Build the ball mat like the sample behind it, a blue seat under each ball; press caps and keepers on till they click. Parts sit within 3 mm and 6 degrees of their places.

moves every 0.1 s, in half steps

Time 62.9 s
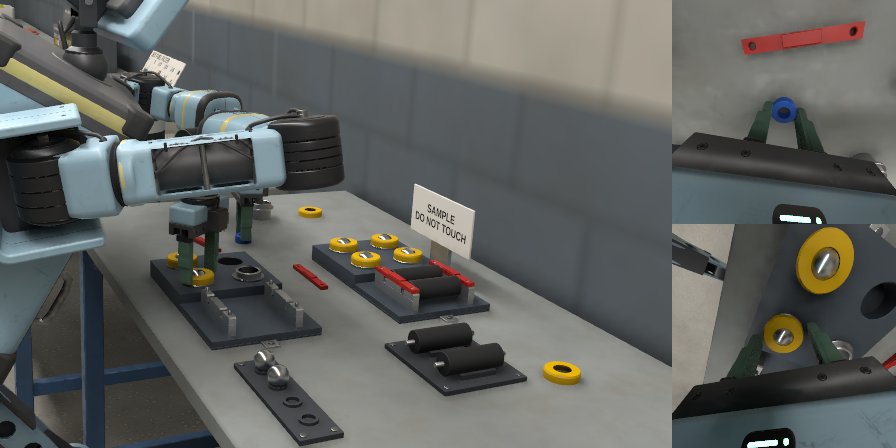C517 R450634606500600500541500591064e494565544 L462640687500600500470500595032e400580734

R500498500 L500498500
R500480500 L500480500
R505462493 L501458496
R523454462 L504432472
R546456429500500500478 L508416443
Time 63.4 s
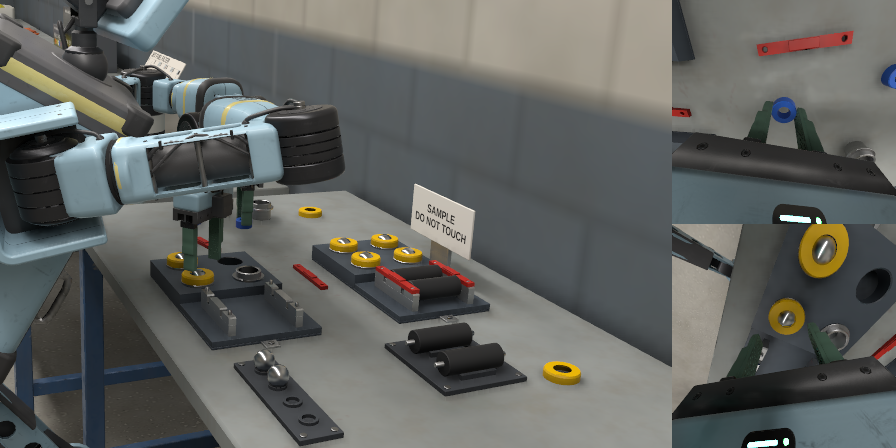C517 R453626601500600500541500591063e494562538 L462629684500600500470500595032e401577734

R560470407 L512430412500500500500e564464472
R566488398e478502359 L513456391e581470460
R566498398 L516478382e591482448
R566500396 L515490380498500500500e593488437
R561500393 L515498378e589490430
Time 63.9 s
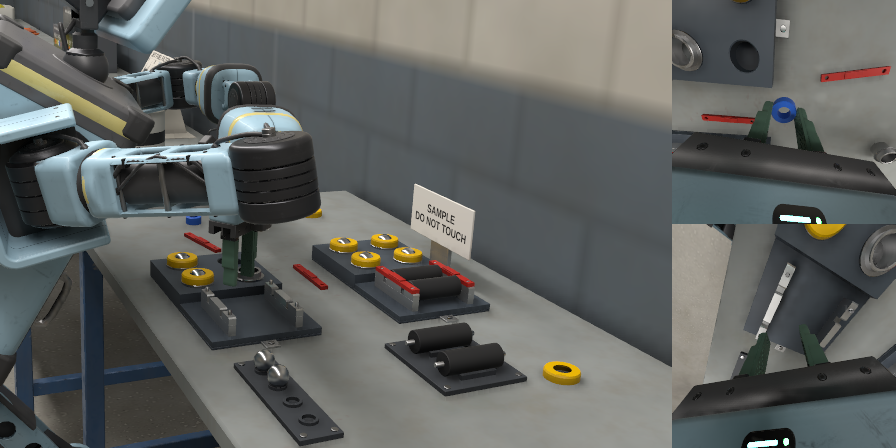C517 R472623573500600501541499591042e486564500 L466620653500600500470500595032e423570721

R557500392 L514500376e586492422
R547502388 L513502379e581492411
R537504386498500500500 L514506383e572496409
R524508393 L513512391
R514514405 L510520406
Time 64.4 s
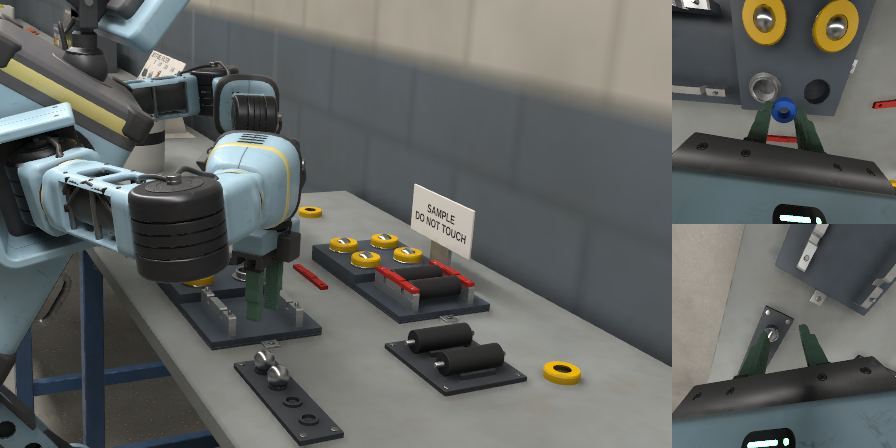C517 R482624545500600500541500591042e464572470 L469622624500600501470499595032e445569697

R507516437 L505522440
R503518469 L502524473
R502512489 L503516493
hold
hold
hold
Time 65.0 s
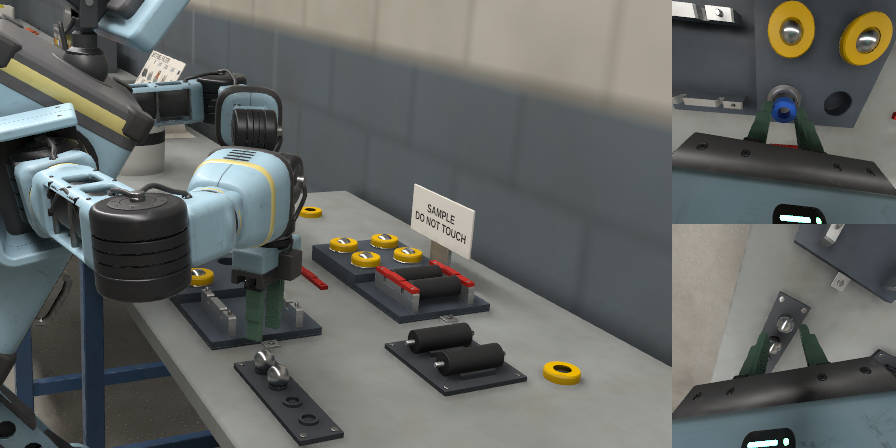C517 R483627536500600500541500591042e455575464 L470626615500600500470500595032e449572690

hold
R502520502 L500510502
R505540503 L500520502
R502546502 L500522502
R500540500 L500516500
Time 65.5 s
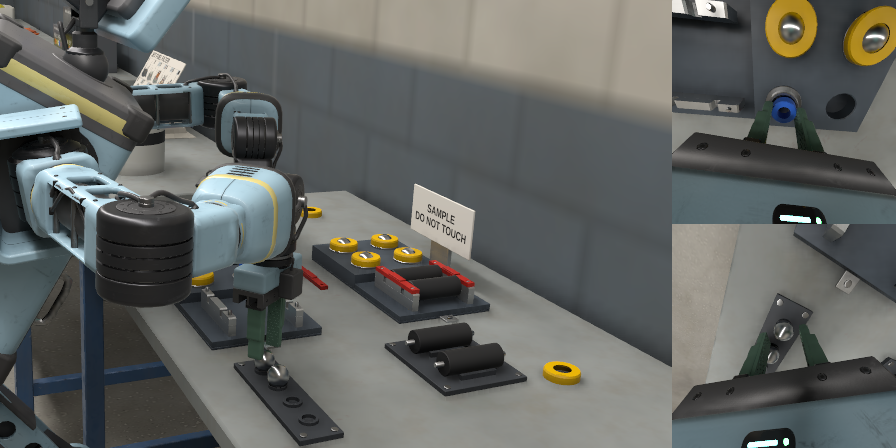C517 R484635536500600500541500591042e456576464 L470630616500600500470500595032e449574690

R500528500 L498512500
R500516500500500500460 L498510500500500500513
R500506500500500500460
R500502500500500500462
hold
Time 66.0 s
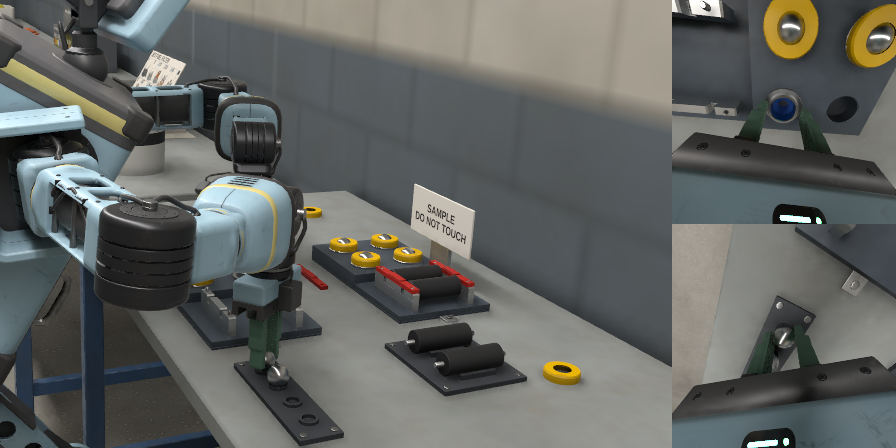C517 R484638536500600500541500591029e456577464 L470632616500600500470500595045e449575690

R500496500 L500496500
R500480500 L500480502
R501460504 L501464512500500500516
R496436521 L499462551e475472544
R493422544 L495468593
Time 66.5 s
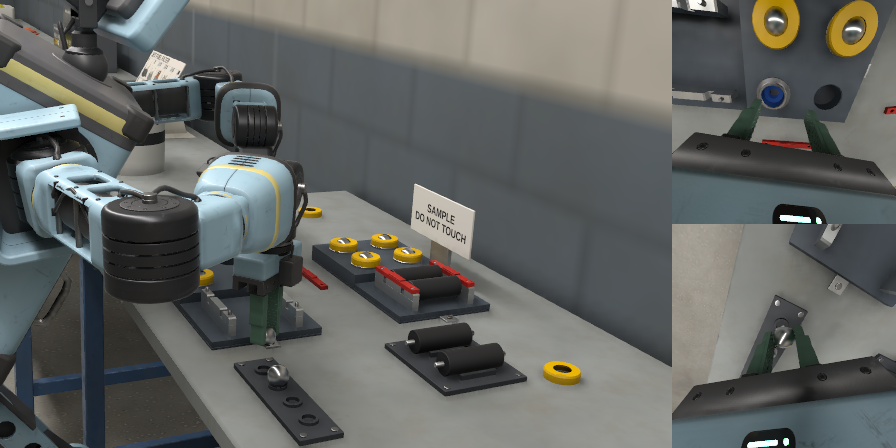C517 R483628539500600500541500591029e458575465 L470624623500600500470500595061e447571695

R488438578e567460555 L495480618
R484466606e589456579 L494492624
R484484616e593462599 L496498624
R482494616e584468605 L495500622
R480498617 L493500622
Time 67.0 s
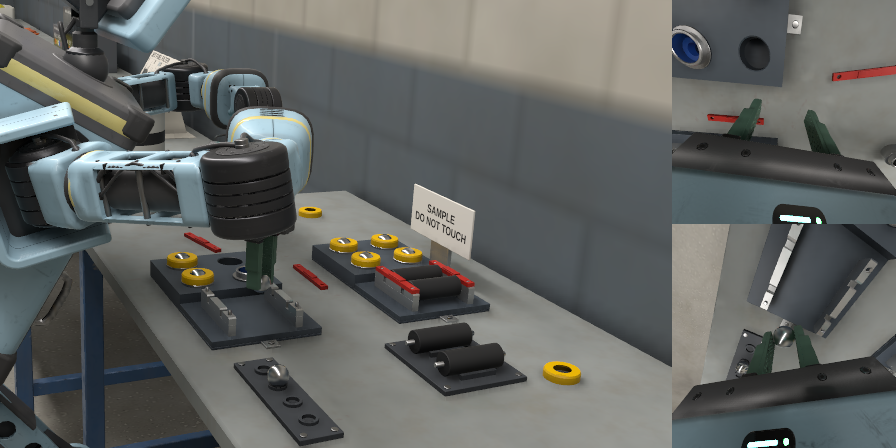C517 R479620569500600499541501591029e480565488 L468622657500600499470501595061e427571719

R480500617 L493502622
R482500616 L493502622
R482500616e537484625 L494500624502500500500e422502539
R482504616e527486625 L493500622e426500534
R482508614502500498500e516494623 L493500622e430504527
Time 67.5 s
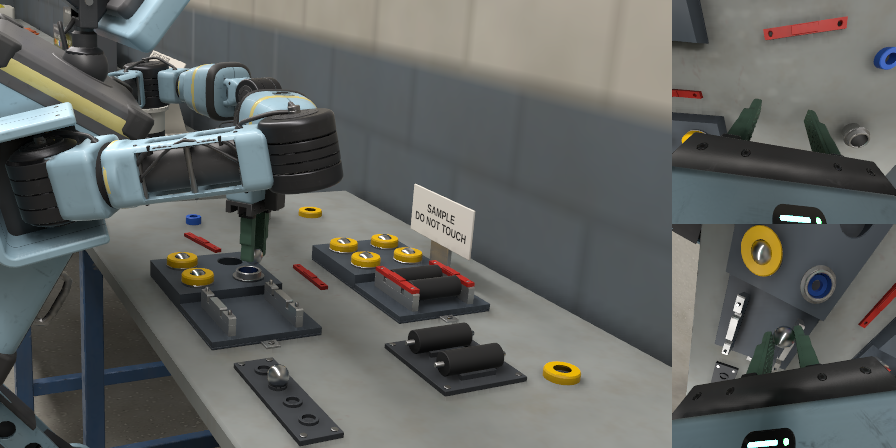C517 R473621601500600499541501591029e493561523 L467623690500600499470501595061e404573733

R483518602e509506609 L494502624e437506522
R487526585e502512587 L493502622e446504516
R492528551 L493502620
R496526521 L493504620
R499516506 L495510610502500500500
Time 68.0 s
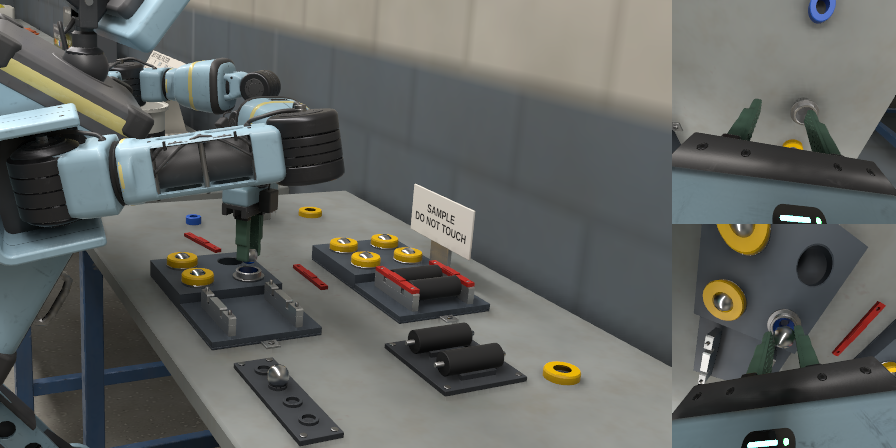C517 R470628617500600500541500591029e494563543 L465623724500600499470501595061e389575737

L495516593
L497520560
L498522529
L500514510
hold
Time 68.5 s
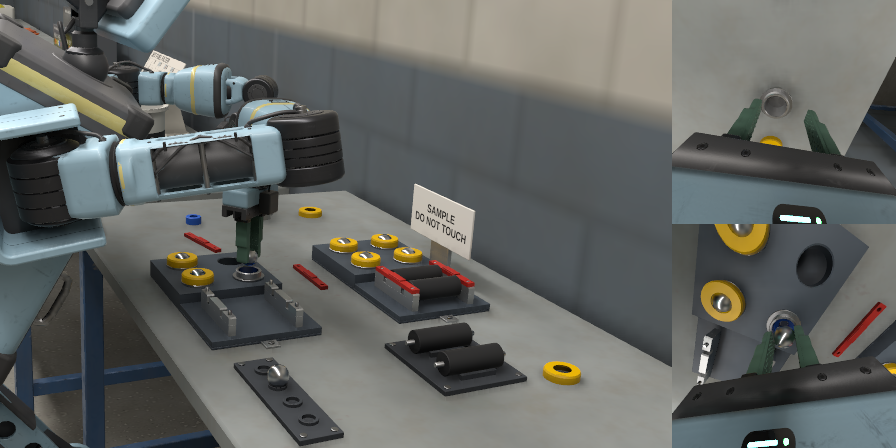C517 R470628617500600500541500591029e494564543 L465628735500600499470501595061e387577737

L500502500
hold
hold
hold
R502508498 L510510490
R502514498 L519520484
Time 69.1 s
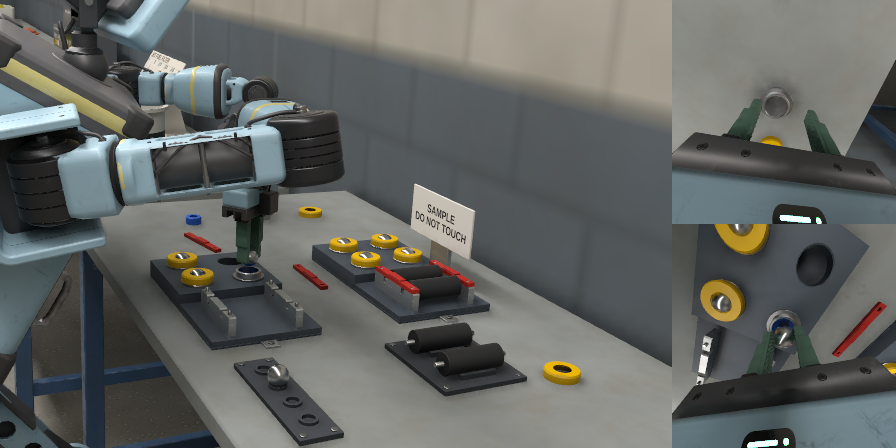C517 R470629617500600500541500591029e494564543 L465629735501600500470501595061e388577737

R500516498 L516526488500500502500
R498512500 L505526495e508500498
R498508500 L500520498
R500506500500500500512 L500512500500500500460
L500506500500500500460
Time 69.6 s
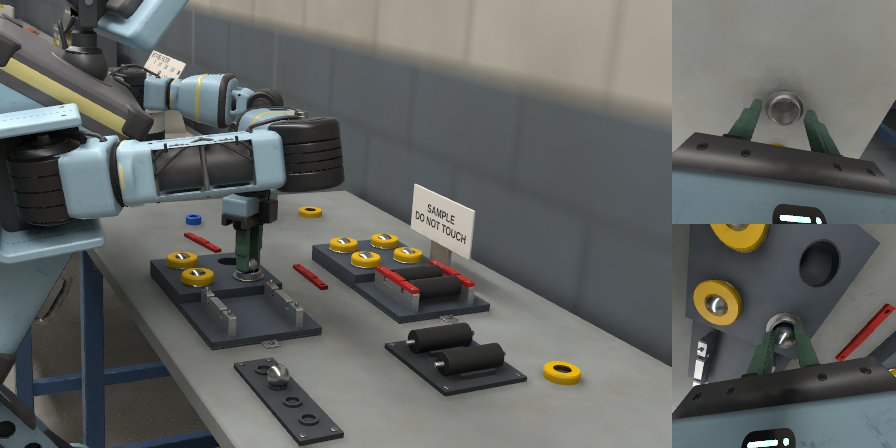C517 R470632616500600500541500591032e494566543 L467635733499600500470500595053e390578737

L500502500500500500460
L500500500500500498490
R500496500 L500496500500500500490
R502480500 L500480500500500500490
R510462492500498500511 L501456494
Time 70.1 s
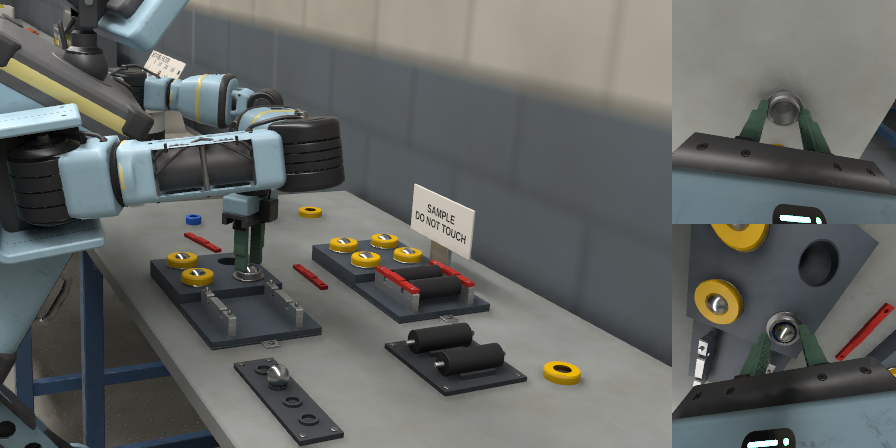C517 R470630616500600500541500591041e494565543 L467633733500600500470500595044e390578737

R541460465500492500500 L500430471
R574468435500484500500 L498414443
R593480421500476502500e496498405 L498426413e506484499
R597492418500470502500e493504409 L495454391e518478496
R595498420500468500500e489512419 L493478381e527482492
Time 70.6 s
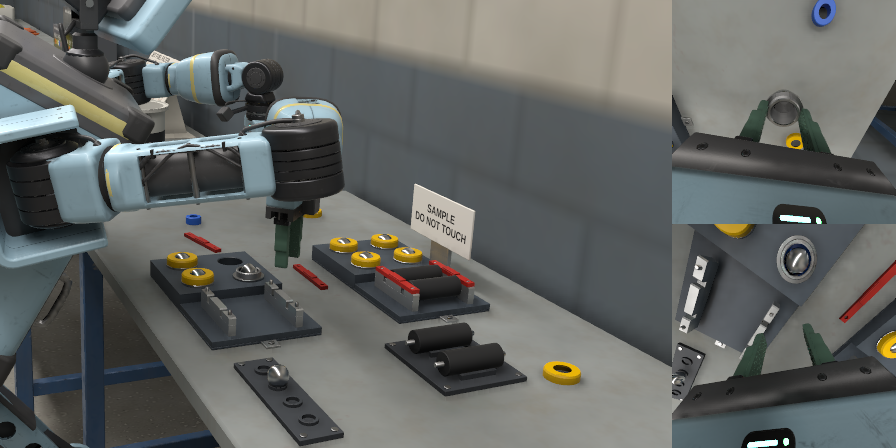C517 R490623600499600500525500597052e493564522 L466616715500600501470499595044e392573736

R595500420500468500500e486512427 L492490379e533488491
R595504418498468500500e484514436 L492500377e544492486
R595500418500466500500e484512446 L494498375e552490483
R595500418500466500500e486510454 L491498373498500500500e560490477
R597500420500468498500e488510464 L492498375e567490469
